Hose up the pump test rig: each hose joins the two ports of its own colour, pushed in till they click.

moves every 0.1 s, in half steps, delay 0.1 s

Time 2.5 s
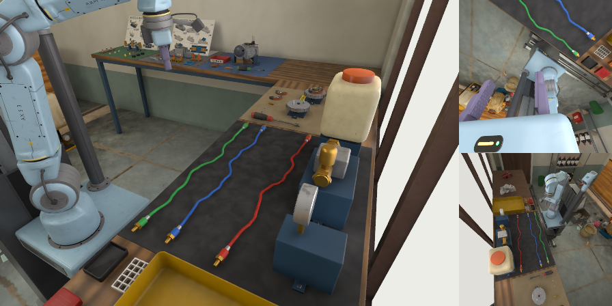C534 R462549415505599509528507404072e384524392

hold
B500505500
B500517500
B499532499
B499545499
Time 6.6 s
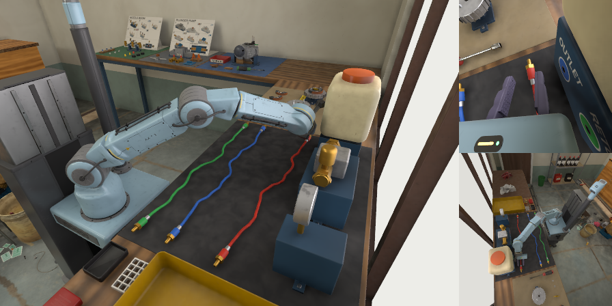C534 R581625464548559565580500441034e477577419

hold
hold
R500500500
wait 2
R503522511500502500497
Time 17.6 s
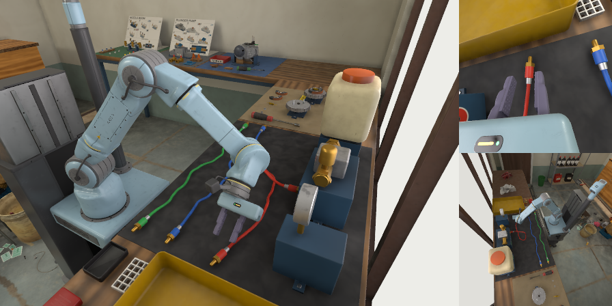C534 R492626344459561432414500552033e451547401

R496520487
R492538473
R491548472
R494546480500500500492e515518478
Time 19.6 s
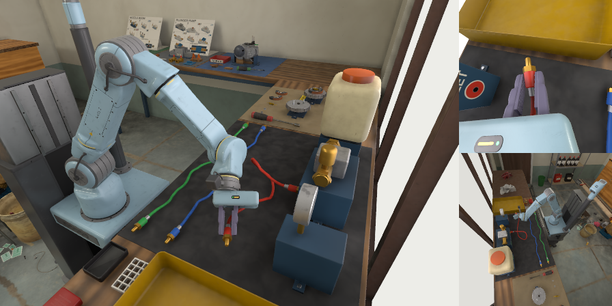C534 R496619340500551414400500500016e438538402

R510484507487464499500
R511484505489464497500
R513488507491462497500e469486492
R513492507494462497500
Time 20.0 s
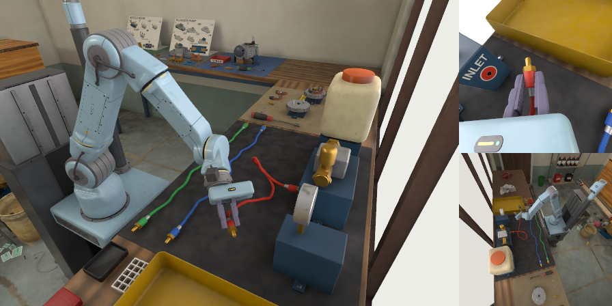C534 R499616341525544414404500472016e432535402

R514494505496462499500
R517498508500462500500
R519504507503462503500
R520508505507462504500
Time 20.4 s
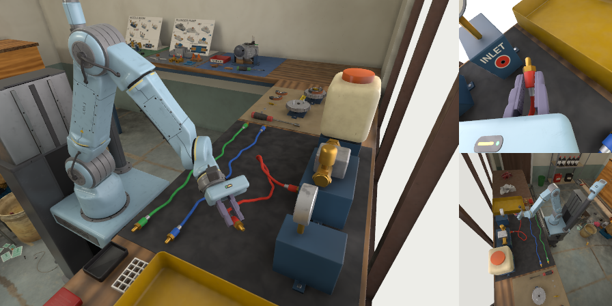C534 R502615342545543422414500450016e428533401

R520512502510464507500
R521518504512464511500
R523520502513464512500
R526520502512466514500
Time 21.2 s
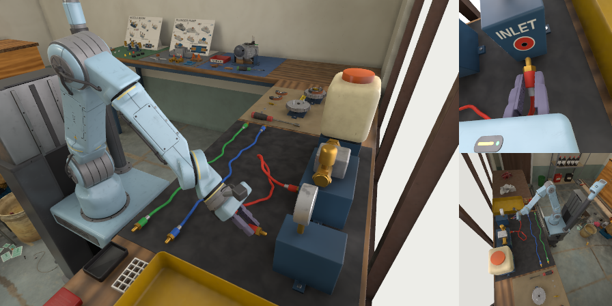C534 R513624342569560459449500414016e424535386

R517504494e499512469
Re500504489
hold
hold
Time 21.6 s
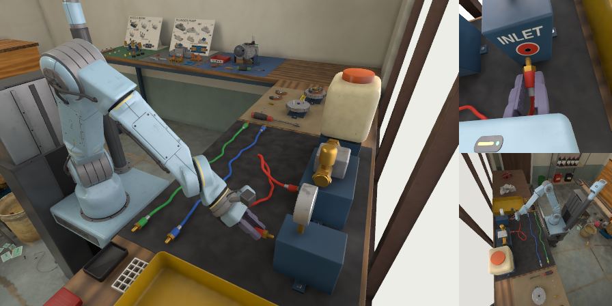C534 R516625341571560464454501411016e424538378

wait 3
R507500496499500501500
R514500491
R517502491e508510489
R515500490
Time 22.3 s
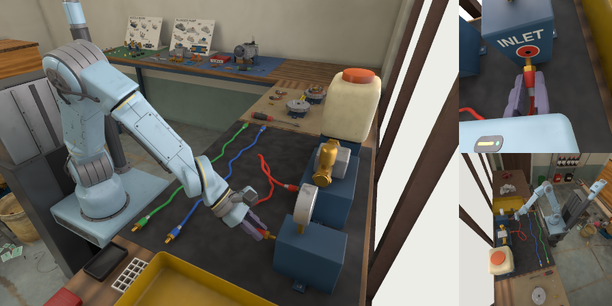C534 R518625340571560463454500411016e425539377

R515500490
R518498493
R520500491
R521500490
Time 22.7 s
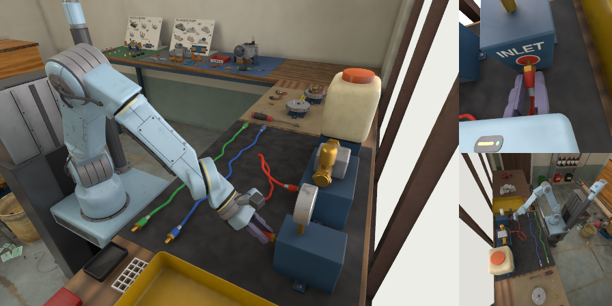C534 R521625339571560463454500411016e427540377

R520502491
R524502490
R525502488
R529502487
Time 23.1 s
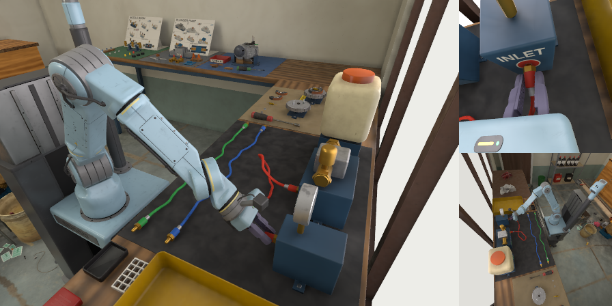C534 R522625338570561464454500411016e428540377

R529502487
R524502490
R517502494
R508502497
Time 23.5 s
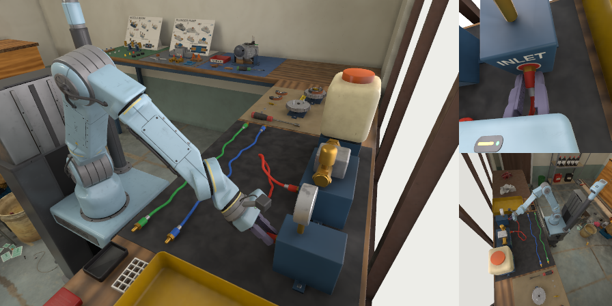C534 R523624338570562464454500411016e429541377

R503502500
R499502501
R497502503
hold
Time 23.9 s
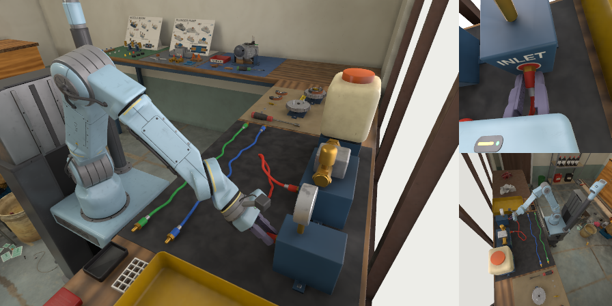C534 R523625338570561463454500411016e428541377

hold
R499500501500500500517
R497498503
R486480506
R471462510500502500500
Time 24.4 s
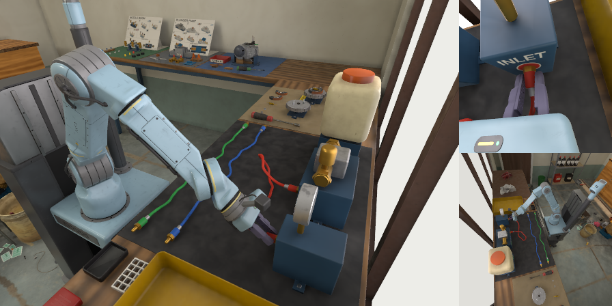C534 R523625338570561463454500411016e428540377

R449442518499510499500
R444450518500520500500
R455476515500528500500
R461492512500534500500
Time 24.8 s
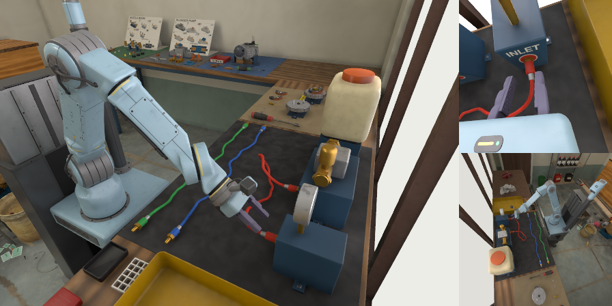C534 R515616340567561458447500415033e422534388

R466504509500536500500e511492555
R466504509500536500500
R463504509500538500500
R465506511500538500500
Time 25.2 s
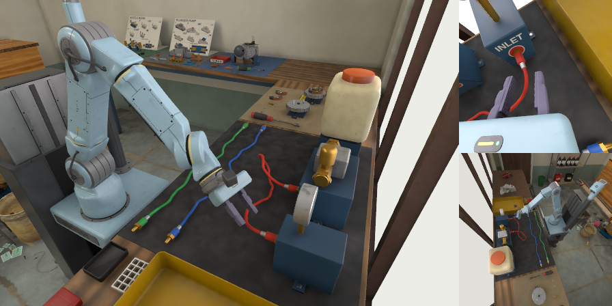C534 R506615343555561442427500431033e423531400

R461506512501538501500
R461504512501538501500
R462504513500538500500
R461506512500538500500
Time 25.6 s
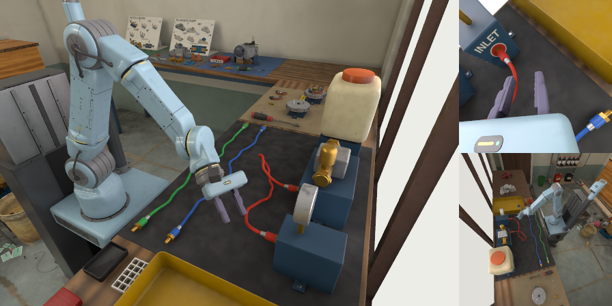C534 R498616345536561430411500454033e423530406

R458506515501536501500
R456506516501536501500
R451506517501538501500
R447510518501538501500
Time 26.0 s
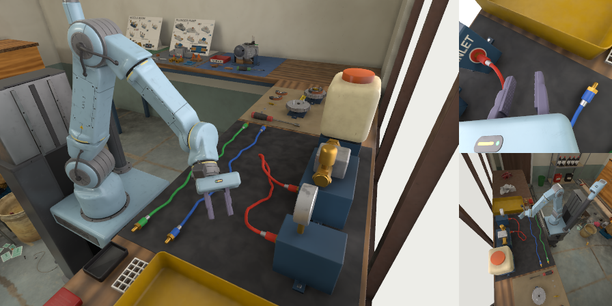C534 R489617349516562423402500480033e424530409

R442514520500538500500
R442518522500536500500
R444520524501536501500
R441522524501538501500
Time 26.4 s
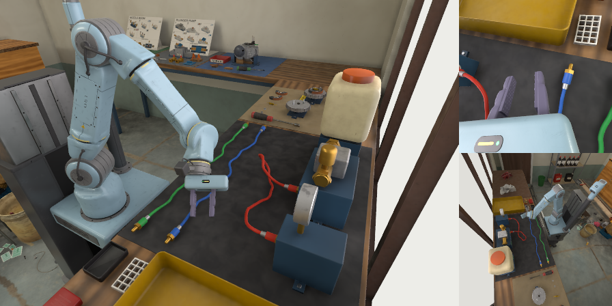C534 R475620354491562422401500511033e425531412

R444524524500536500500
R449522521500532500500
R459518516501526501500
R473512510501518501500
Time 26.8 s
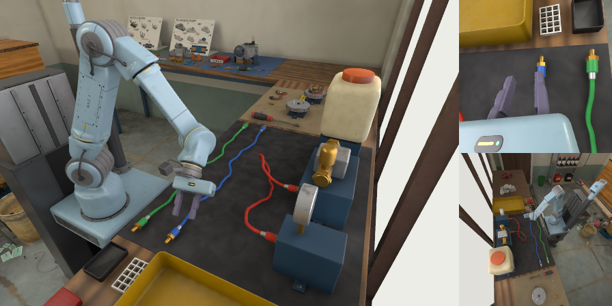C534 R464625359472562427407500536033e427531413

R486506506500510500500
hold
hold
hold
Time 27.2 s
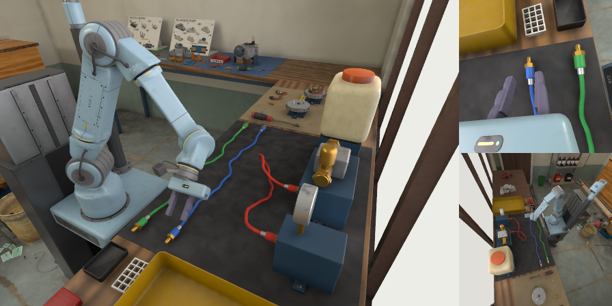C534 R461626360467562429409500542033e428532413

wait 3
R498520487500504500497
R497540475500508500500
R498548476500508500494
R497544483501504499493
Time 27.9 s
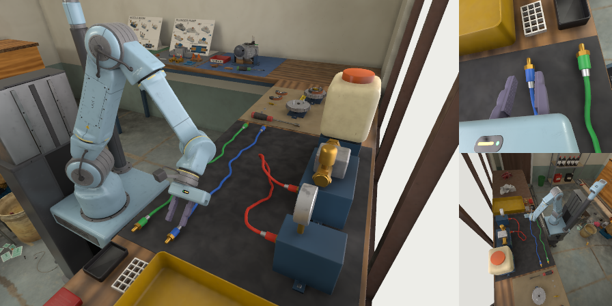C534 R461631356464562430411500545028e435535412

R500530492
R503512494500500500500
hold
R501502499
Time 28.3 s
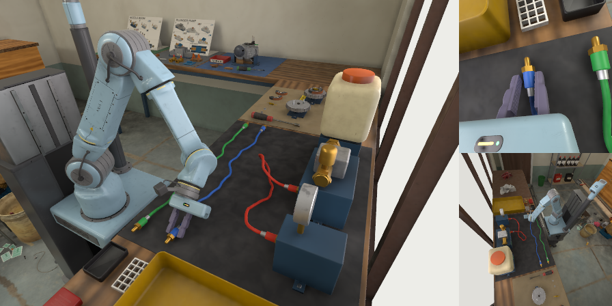C534 R461636355464563431411500546023e438537411

R500500500500500500477
R501500501
hold
hold
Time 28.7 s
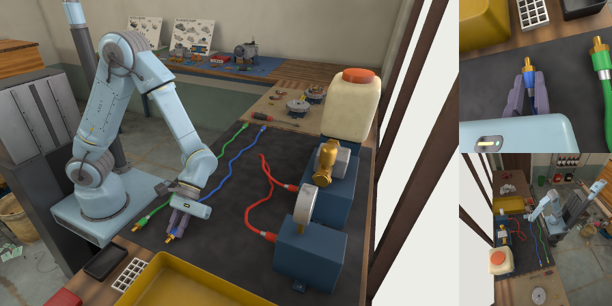C534 R461637355464562431411500546016e439537411

hold
hold
hold
hold
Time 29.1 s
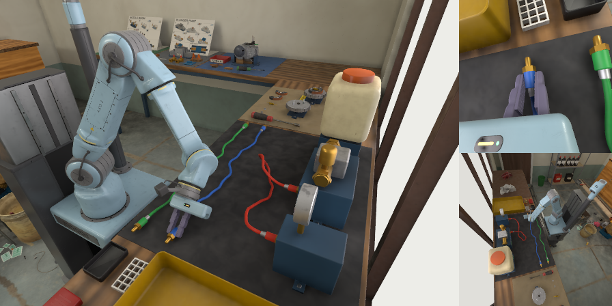C534 R461637355464562431411500546015e439537411

R506476503500496500500
R514448508500490500500
R524420515500484500500
R537408519500480500500
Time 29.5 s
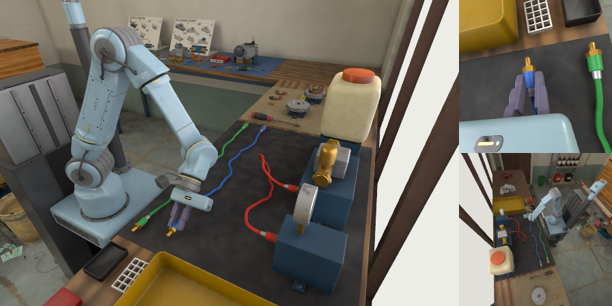C534 R463629356467563429409500542015e434535412

R547412526500474500500
R556426531500468500500
R563444536500462500500
R563464536499462499500
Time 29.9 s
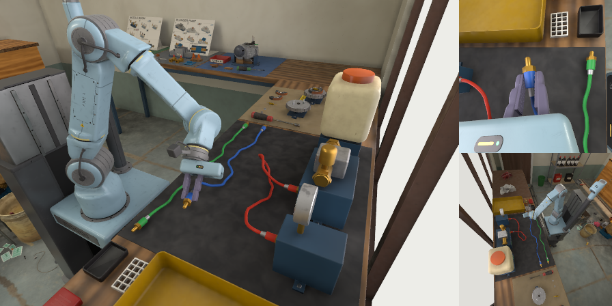C534 R474611362483563424402500522015e421529414

R567476537499462499500
R566478538500462500500
R564480537500462500500
R566484538500462500500
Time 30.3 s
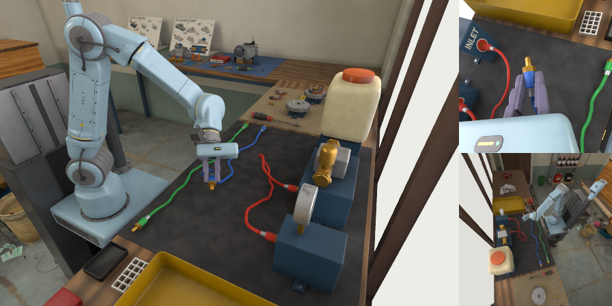C534 R488606369505563422400500493015e418528416

R566488538500462500500
R567494540500462500500
R566500538500462497500
R567506540501462499500
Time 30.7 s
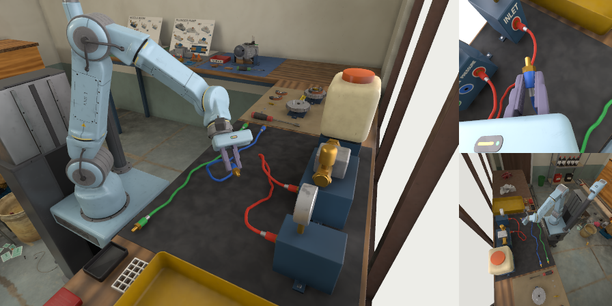C534 R503604378527563427406500465015e420529417

R567516540500462500500
R570524540500462500500
R572534541500462500500
R570542540500462500500e545520493
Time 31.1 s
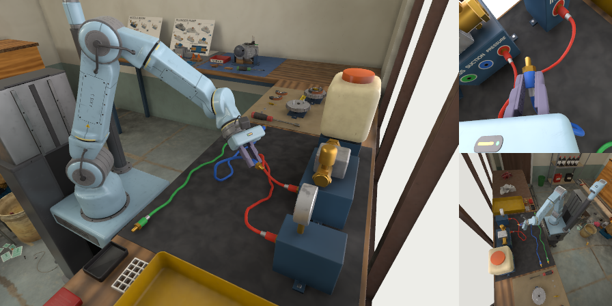C534 R518608386547563438420500440015e425530417

R570548540501462499500e551524491
R573550537501462499500
R571550530500464500500
R568548521500468500500
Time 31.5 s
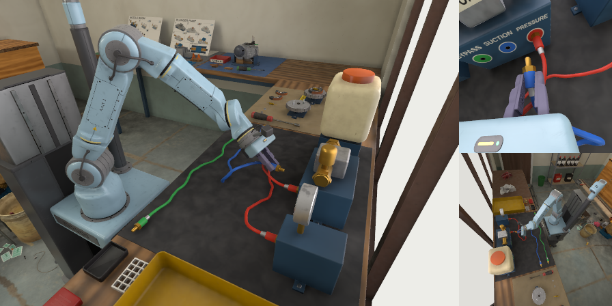C534 R534618395562563453440500420015e436535416

R554536510501476499500
R538524503501484499500
R520512500500492500500
hold
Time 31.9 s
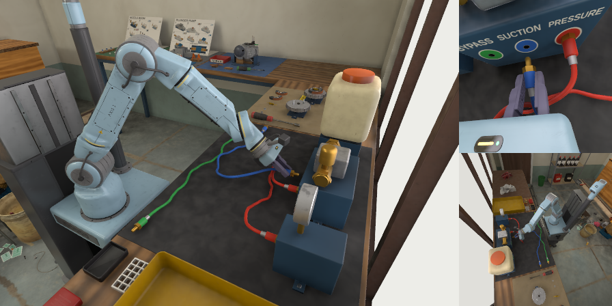C534 R544625397569563464454500411015e445541414

hold
hold
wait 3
R508500494
R518500487
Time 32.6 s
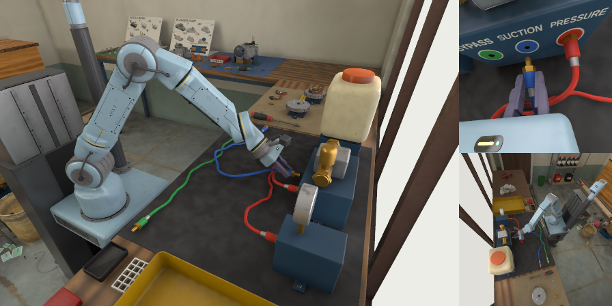C534 R545625397569563464454500411015e446542414

R521500487503500500500
R518500490
R517498491500500500500
R517500491
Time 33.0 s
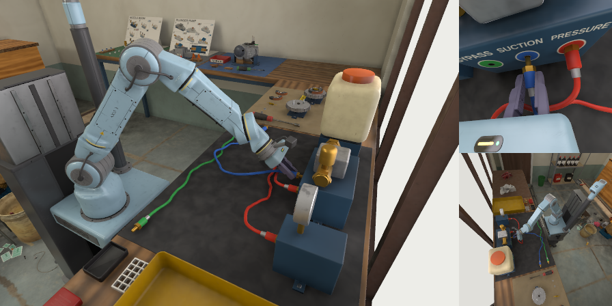C534 R548625394569563465454501411015e448543413

R517500491
R521500490
R518500490
R522500488
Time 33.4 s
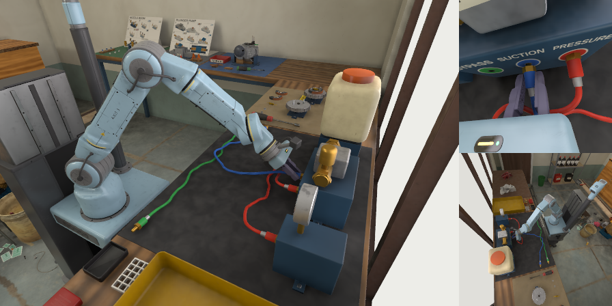C534 R551625393568564465454500411015e450545412

R524500487
R527500487
R522500488
hold
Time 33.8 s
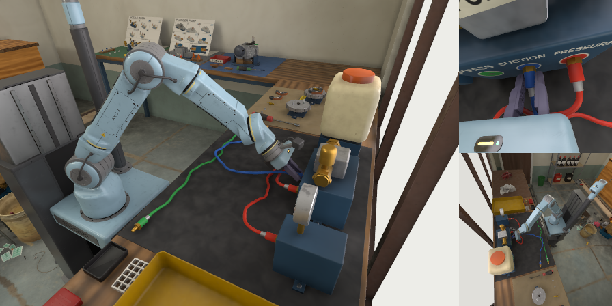C534 R552625393568565465454500411015e451545411

R515502493
R507502496
R501502499
R497502500
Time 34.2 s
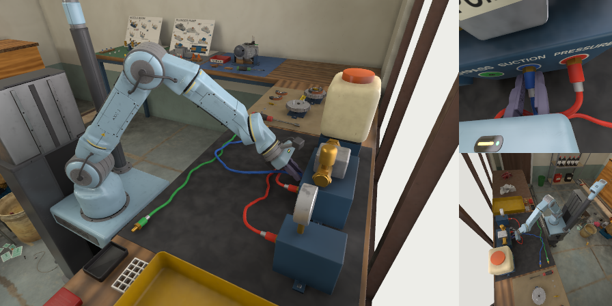C534 R552625393568564465454500411015e450545411

R496502501
hold
hold
R499500501500500500517
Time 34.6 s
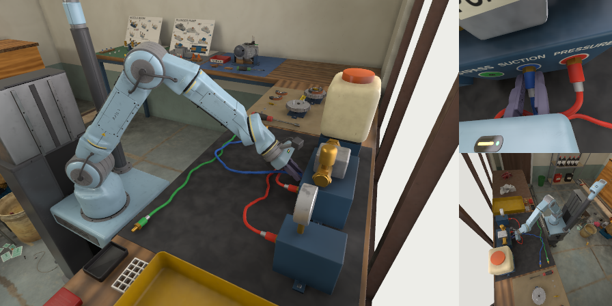C534 R552625393569563465454500411015e450545412

R497498503
R486480506
R472460515500498500500
R461450538501490504500
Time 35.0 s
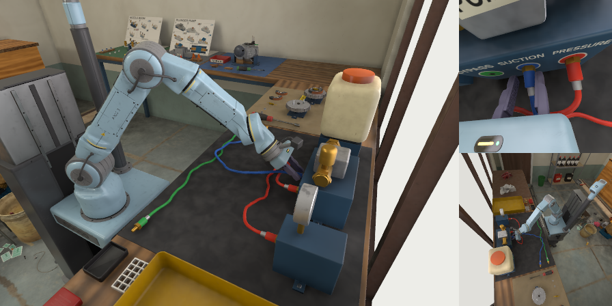C534 R551623393569563465454500411033e449544412

R462458560503480508500
R470478577506472511500
R480498584506468514500
R486506587503464514500
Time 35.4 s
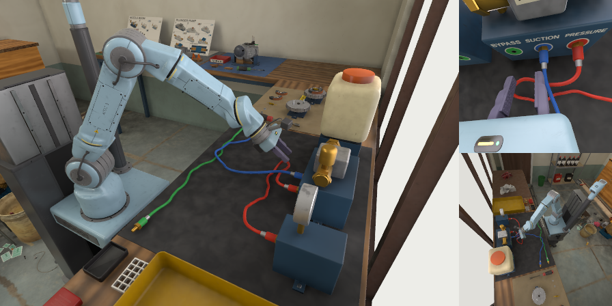C534 R543615405570567475466501406033e439537412

R486506587503464514500
R488508588502464513500
R489508589500464511500
R490506588500462506500
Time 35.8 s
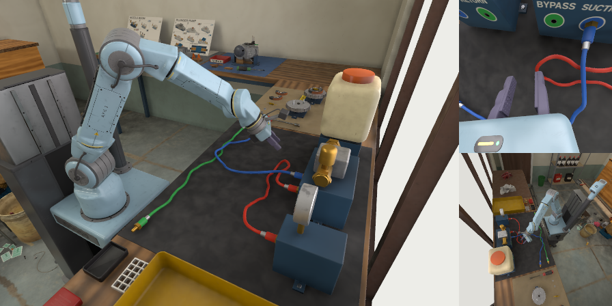C534 R540616424566575495492500400033e439537407

R493504588500462503500
R497504586501462499500
R500504583501462493500
R504504579503464489500
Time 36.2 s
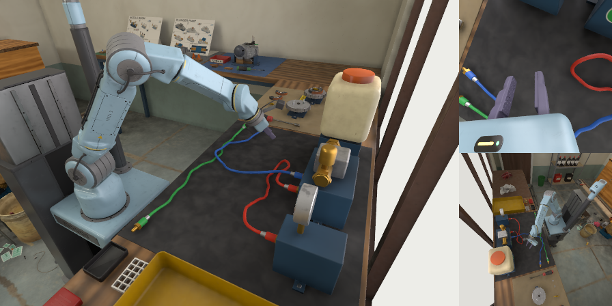C534 R539618445563576516524500403033e444541404

R504504579505466486500
R504506576508466486500
R503508578508464486500
R503512578508466489500
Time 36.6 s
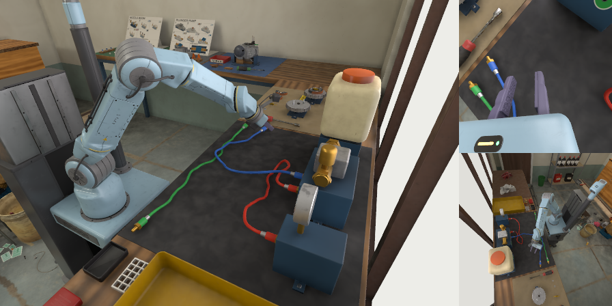C534 R540619462564569535549500413033e449545405

R500516581507464490500
R496522579508464491500
R494526572507468493500
R496522559506476494500
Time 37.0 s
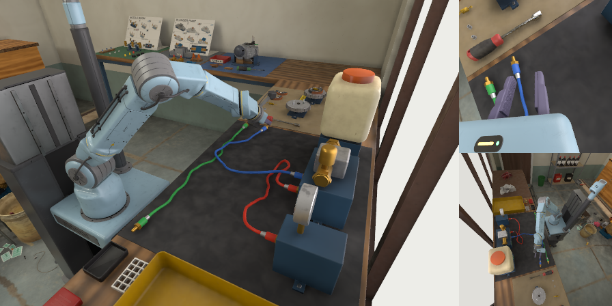C534 R540622478557563553568500426033e457552402

R497516538503484497500
R498506517501492499500
hold
hold
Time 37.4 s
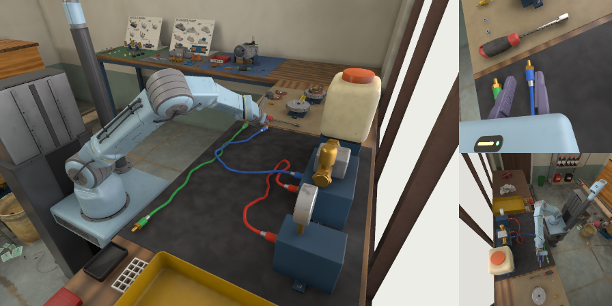C534 R539626487551560561577500436033e464560400

R500500500
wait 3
R502514507
R502528516500500500496
R502540521
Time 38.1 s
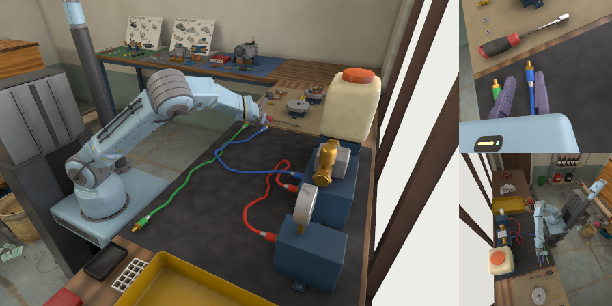C534 R540627487552560562577500436033e464560402

R503544520500500500494
R505540515
R503530508500502500496
R499518504
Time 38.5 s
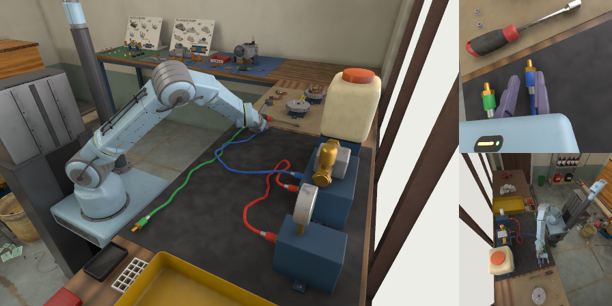C534 R540636491552560562577500436025e464558418

R497510506
R499504501
hold
hold
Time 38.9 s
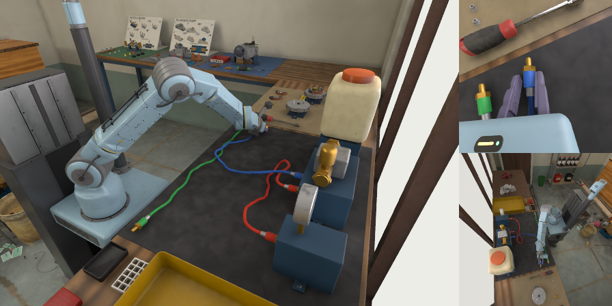C534 R540638492552559561576500435023e464557420

R499502501500500500477
hold
hold
hold
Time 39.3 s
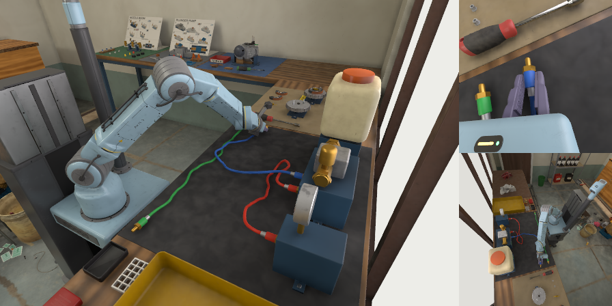C534 R540638492552559561576500435017e463557421

hold
hold
hold
hold
R506476497500506500500
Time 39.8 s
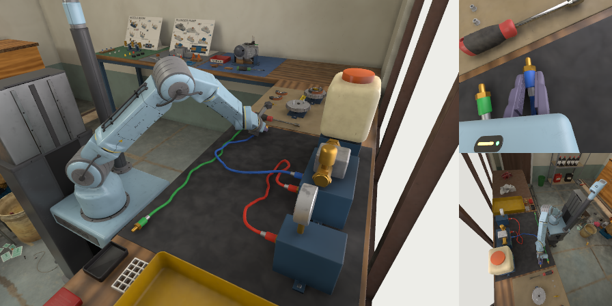C534 R540638492552559561576500435016e463557421

R513448490499516501500
R522426483497526503500
R529426475497534506500
R532440475496536507500
